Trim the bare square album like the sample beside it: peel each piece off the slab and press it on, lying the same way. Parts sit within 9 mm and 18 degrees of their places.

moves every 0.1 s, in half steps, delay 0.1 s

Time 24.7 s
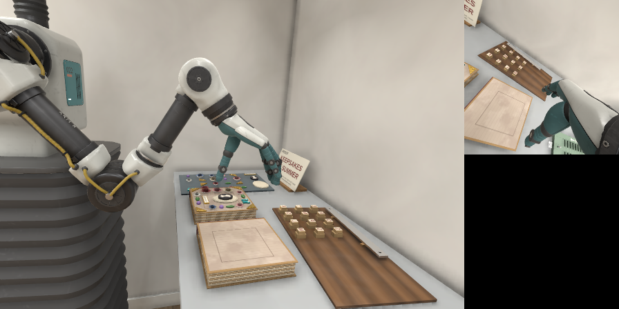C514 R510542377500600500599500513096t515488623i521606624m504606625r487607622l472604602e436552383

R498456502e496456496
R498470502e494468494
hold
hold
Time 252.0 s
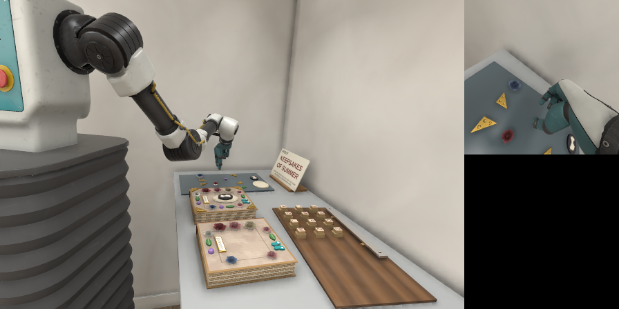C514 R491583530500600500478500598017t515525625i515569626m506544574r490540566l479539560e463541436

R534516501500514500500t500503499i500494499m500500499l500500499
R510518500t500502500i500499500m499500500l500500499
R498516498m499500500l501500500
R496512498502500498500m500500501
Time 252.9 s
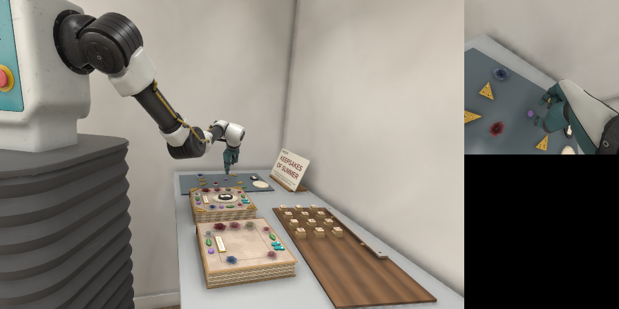C514 R498588531500600500487500599013t515527625i516567626m506544575r490540566l479539560e466539436

R496498496500500488500
R492504496501500478500
R492506496503500470500
R490506496505500466500
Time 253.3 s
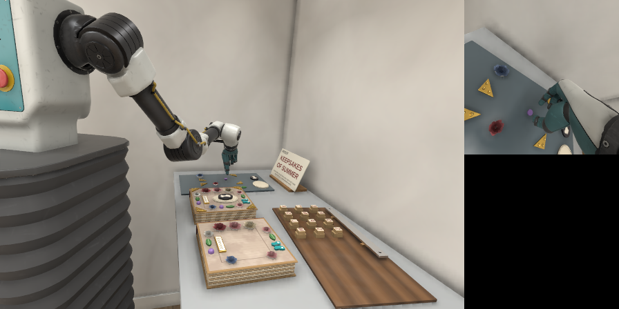C514 R498589531511599501487501599013t515527625i516567626m506544575r490540566l479539560e463541436

R492506494507500464500
R490508494504500462500
R490508496504500462500
R492508496504500462500
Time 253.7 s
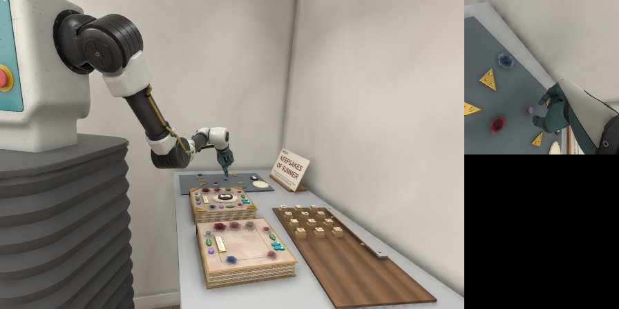C514 R497591530535594504487501599013t515527625i516567626m506544575r490540566l479539560e455547432

R492510494505500464500
R492510496505500464500
R492510496505500464500
R492510496504500462500
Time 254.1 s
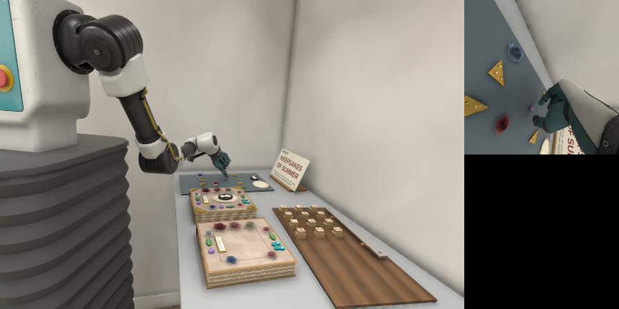C514 R497593530560580507488501599013t515527625i516567626m506544575r490540566l479539560e445551429

R494510494506500462500
R494510496506500462500
R494510496505500464500
R494506498503500472500
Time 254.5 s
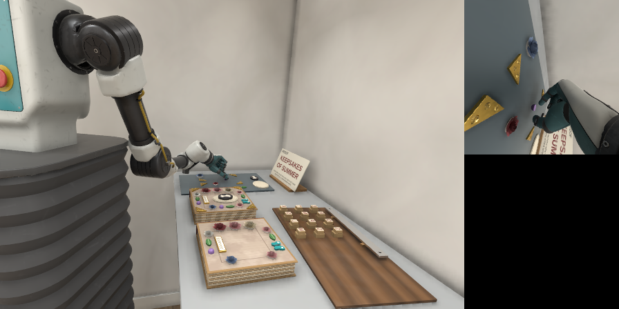C514 R497595529576564509488500599013t515527625i516567626m506544575r490540566l479539560e442553427

R494502498503498482500
R498500498502498490500
hold
hold
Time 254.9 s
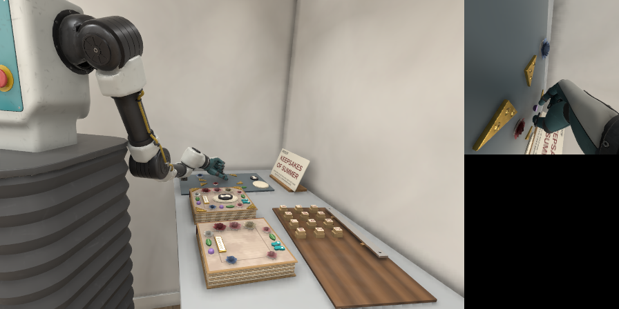C514 R496596529583555510487500599013t515527625i516567626m506544575r490540566l479539560e441553426

R498494498
hold
hold
R498498498
R498502500
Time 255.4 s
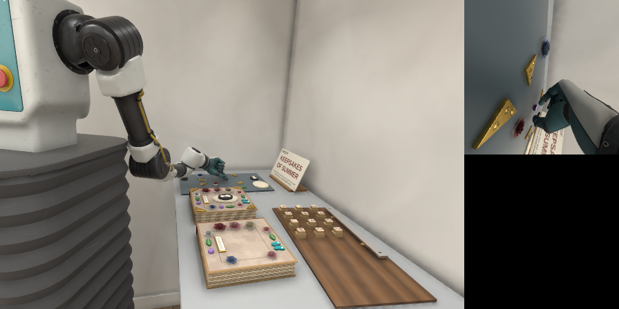C514 R496596529583555510487500599013t515527625i516567626m506544575r490540566l479539560e441553425

R498504500
R498504500
R498502500
hold
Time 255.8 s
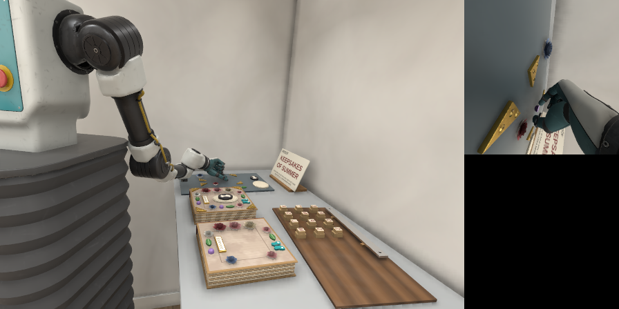C514 R496598529583555510487501599013t515527625i516567626m506544575r490540566l479539560e442553426

R498500498
hold
R498500498
hold
